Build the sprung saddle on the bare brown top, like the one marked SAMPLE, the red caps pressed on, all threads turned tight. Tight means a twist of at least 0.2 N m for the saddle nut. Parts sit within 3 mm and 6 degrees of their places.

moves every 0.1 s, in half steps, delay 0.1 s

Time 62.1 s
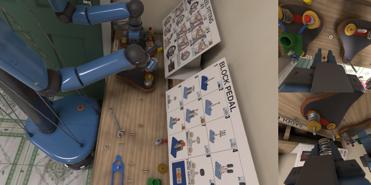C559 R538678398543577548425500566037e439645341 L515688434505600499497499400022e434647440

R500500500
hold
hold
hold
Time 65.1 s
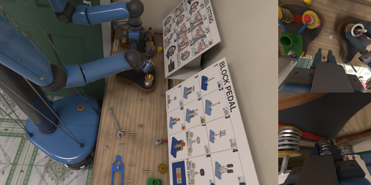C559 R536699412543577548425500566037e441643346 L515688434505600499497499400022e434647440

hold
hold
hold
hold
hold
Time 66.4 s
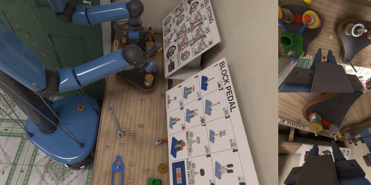C559 R538678388548577543433500575045e435646339 L515688434505600499497499400022e434647440

R511512358500528500500
R511512360498532500500
R511516360498534500500
R511518358498536500500
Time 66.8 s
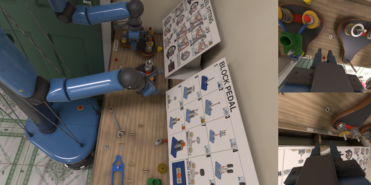C559 R541681358556577531452499588034e429647334 L515688434505600499497499400022e434647440

R509524356498536500500
R509528358500536500500
R511530360500536500500
R511532360498534500500
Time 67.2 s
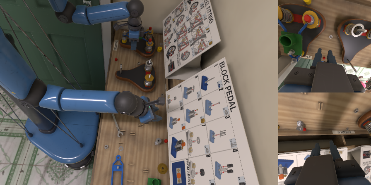C559 R543686327562577516476499597034e428647331 L515688434505600499497499400022e434647440

R509532360498532500500
R507532360498528500500
R508532368498524500500
R508532382498518500500
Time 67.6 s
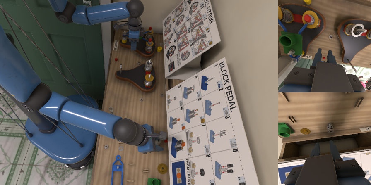C559 R545693298564577503497499600034e433646326 L515688434505600499497499400022e434647440

R513536414498512500500
R516538449498508500500
R513528480
R506514494
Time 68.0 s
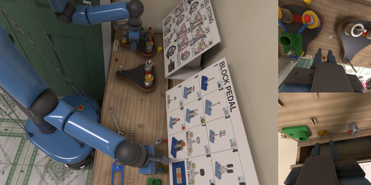C559 R548701285564577498503500600034e440644321 L515688434505600499497499400022e434647440

R502504500
hold
hold
hold
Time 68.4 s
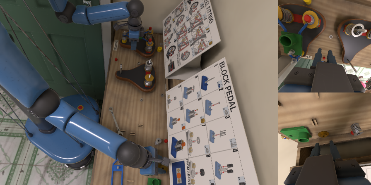C559 R548701285564577498503500600034e440644321 L515688434505600499497499400022e434647440

R510522500
R522542499
R522542499
R516530499
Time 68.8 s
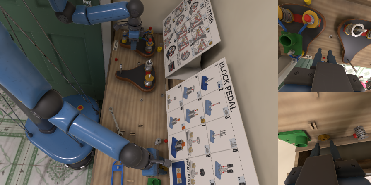C559 R552708285564577498503500600034e445642319 L515688434505600499497499400022e434647440

R508516500
hold
hold
R498498502500500500481
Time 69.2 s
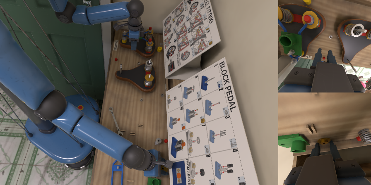C559 R553710285564577498503500600034e446642319 L515688434505600499497499400022e434647440

hold
R500500500
hold
hold
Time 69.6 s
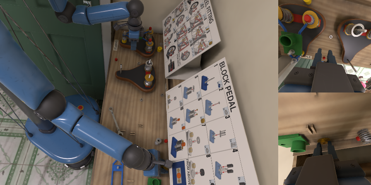C559 R553710285564577498503500600022e446642319 L515688434505600499497499400022e434647440

hold
R488472502502500500492 L503488482490516500534
R476444515508500498500 L505476464478534501500
R468440559522496491500 L505470456468548501500
R465450605538494487500 L502468454458558497500
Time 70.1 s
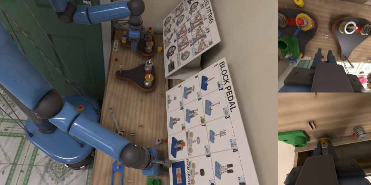C559 R550702287565576502503495600022e439644322 L516685429503599488480489403022e437646440

R466454631554492484500 L503470456452562492500
R466454637566490484500 L505472458452560486500
R466456633574490486500 L505472460449558480500
R468456627578490487500 L505470460447554474500
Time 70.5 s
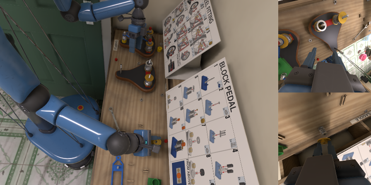C559 R542692315572561534495456589022e427647328 L517679419498589454438462431056e441645442

R468456621578490491500 L505468460447548468500
R468456617578490495500 L505468460447544464500
R466454617578492499500 L505466462447538458500
R464454617578494503500 L505464462444532454500
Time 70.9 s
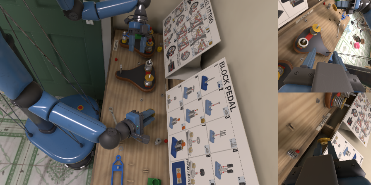C559 R535683341571528565487415550022e420648332 L518672410495564424411463475056e442645444

R464454621576494508500 L505462460446526454500
R464452621572494512500 L507464458453520456500
R464456615562494512500 L505476454465512463500
R465464605550496510500 L503490454475506475500
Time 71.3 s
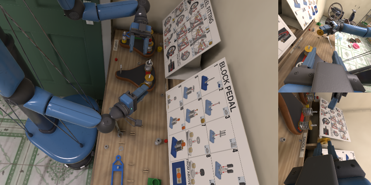C559 R527672367567494574493400498022e413647333 L519664402496534406400491501056e442645444

R473472585534498509500 L499498468486502486500
R478480563522498507500 L499500484
R487488538
R495496518504500502500
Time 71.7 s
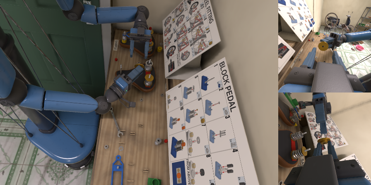C559 R521667384567480572499403475022e409647332 L519664395497525403400501503056e442645443

hold
hold
hold
L497504482
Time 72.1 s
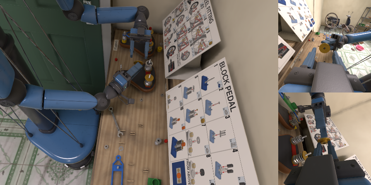C559 R521667385567480572499403474022e409647331 L519664396497526403400500503056e442645443

L497508466
L497510462
L499508466502502500500
L499504478
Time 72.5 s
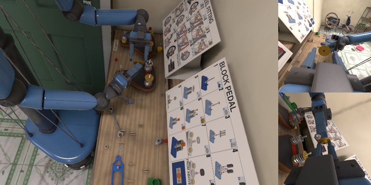C559 R521667385567480572499403474022e409647331 L519666389497526403400500503056e441645441

L500502492500500500500
hold
L500500502500500500478
L500498502
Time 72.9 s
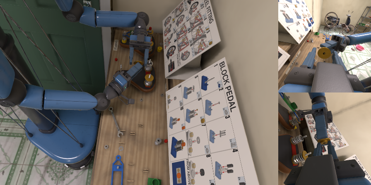C559 R521667385567480572499403474022e409647331 L519666387496526404400500504056e442645441

hold
hold
hold
hold
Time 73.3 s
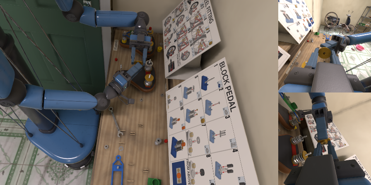C559 R521667385567480572499403474022e409647331 L519666387496526404400500504040e442645441

hold
L500500500500500500493
L500500500500500500504
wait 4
R500498500500500500511
hold
hold
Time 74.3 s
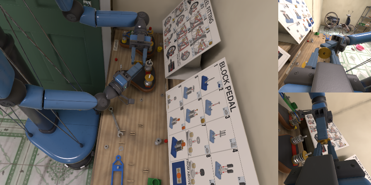C559 R521667385567481572499403474022e409647331 L519666387496526404400500504040e442645441

hold
hold
hold
L499496520506502498500
L501494540516508491500
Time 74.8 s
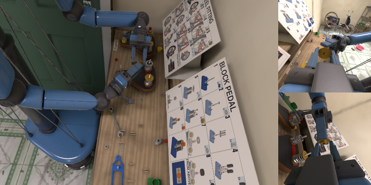C559 R521666385567480572499403474033e409647331 L519666388496527404400501504040e442645441

L507504542533518481500
L513518534547528472500
R500500500 L515526524555532470500
L517528519557532468500
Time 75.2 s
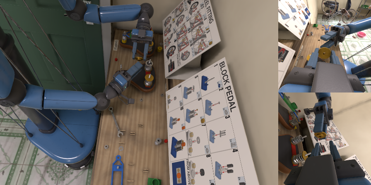C559 R521666385567480572499403474033e409647331 L521668396488553416403513521040e449643441

L517528517555534468500
L517526517555536470500
L517524519557536472500
L519522519557534472500
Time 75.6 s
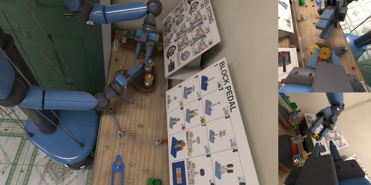C559 R521667385567480572499403474033e409647331 L525674400487585450417518553040e455641436

L521522519553530476500
L523520519549528478500
L521518517539522483500
L517516515530516487500
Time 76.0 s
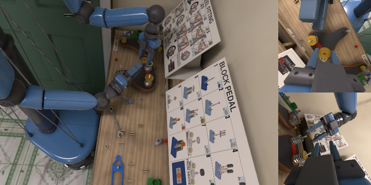C559 R521667385567480572499403474033e409647331 L529679404496599488434506575040e457640430

L512512512518510493500
L506506506510504496500
hold
L500500500500500500500
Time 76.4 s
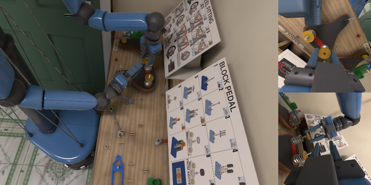C559 R521667385567480572499403474033e409647331 L531681406500600501439500579040e457639429

hold
hold
hold
L517500519
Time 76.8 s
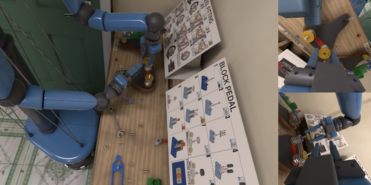C559 R521667385567480572499403474033e409647331 L532682406500600500439500579040e457639429

L531500535
L525502529
L510506512
L502508502
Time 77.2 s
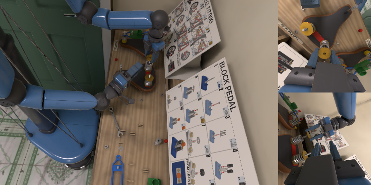C559 R521667385567480572499403474033e409647331 L536682411500600500439500579040e460638430

L498508500
L498510500
L500510500
hold
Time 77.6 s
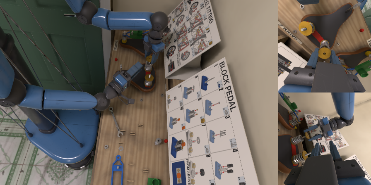C559 R521666385567480572499403474033e409647331 L536685411500600500439500579040e460638431

hold
hold
hold
L498516500
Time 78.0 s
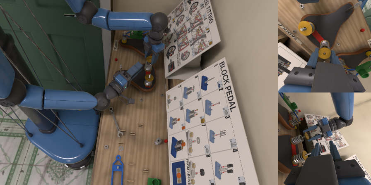C559 R521667385567480572499403474033e409647331 L536685411500600500439500579040e460638431

L498534500
L498536500
L500526500
L500514500
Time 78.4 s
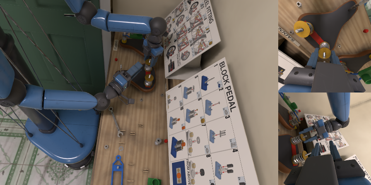C559 R521667385567480572499403474033e409647331 L536692411500600500439500579040e459639431

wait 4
L500500500500500500511
hold
hold
hold
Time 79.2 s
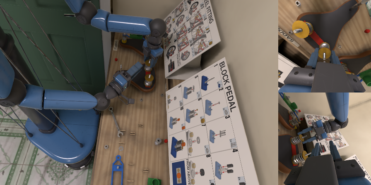C559 R521667385567480572499403474033e409647331 L536692411500600500439500579040e459639431

hold
hold
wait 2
R497504478494496492500
R495510460485492484500
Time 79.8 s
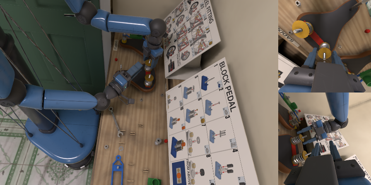C559 R521667385566480572499403475033e409647332 L536692411500600500439500579051e459639431

R493508464471484469500
R491502478457476455500
R492498488450472448500
R490496494450472446500
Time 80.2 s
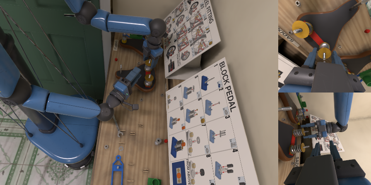C559 R519668378551485585474403498033e417648333 L536692411500600500439500579051e459639431

R490494496450472446500
R490494496450472446500
R490494496450470446500
R492496496448470448500
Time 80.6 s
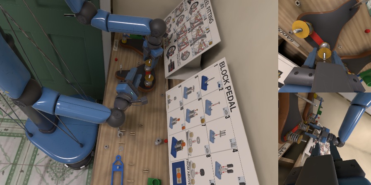C559 R517667377528503596435427521033e425647332 L536692411500600500439500579051e459639431

R492498494448470448500
R492496494450470448500
R494498494450470450500
R496498492448470450500
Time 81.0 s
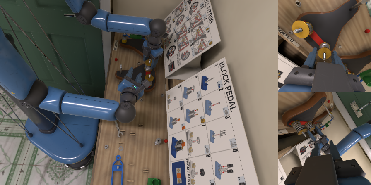C559 R516666376513532594408468524033e429647331 L536692411500600500439500579051e459639431

R496498490446470450500
R498496488444470452500
R500496486443472456500
R499494484441472458500
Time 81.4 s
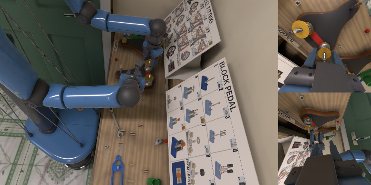C559 R515666373511564576401512505033e430647332 L536692411500600500439500579051e459639431

R499492482439474460500
R501490480437476462500
R501488480437480466500
R499484478439484472500
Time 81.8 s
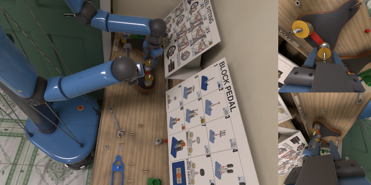C559 R515664369523587543410536475033e430647335 L536692411500600500439500579051e459639431

R499484480449490478500
R499484484463496485500
R500488488478498493500
R500494494490498496500
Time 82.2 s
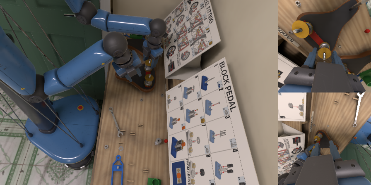C559 R515660366535593514418537456033e429647337 L536692411500600500439500579051e459639431

hold
R500500500
hold
hold
L498470500
